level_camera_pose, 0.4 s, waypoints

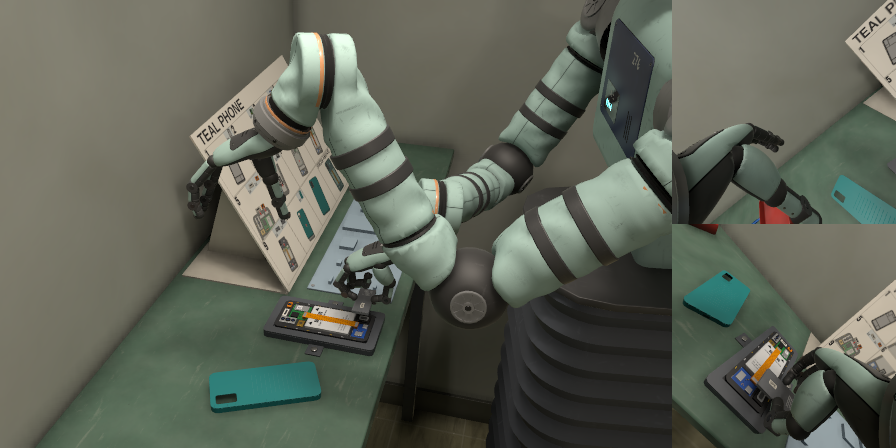R 51 653 871, 0 100 1, -96 0 27, 11, tips 14 22 90, 14 55 92, 5 37 56. L -106 411 728, 0 100 0, 99 0 -11, 81, tips 13 10 103, 18 -89 104, 3 -90 105. Base. Camera 695, 1 51 86, 100 -1 0
R513663468500600501404500527011t500500500i500500500m500500500 L473603432500600500599500489081t500500500i500500500m500500500 B500500500

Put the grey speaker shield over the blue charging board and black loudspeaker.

R511668461500600501404500527008t500502499i500496499 L474603432500600500599500489081
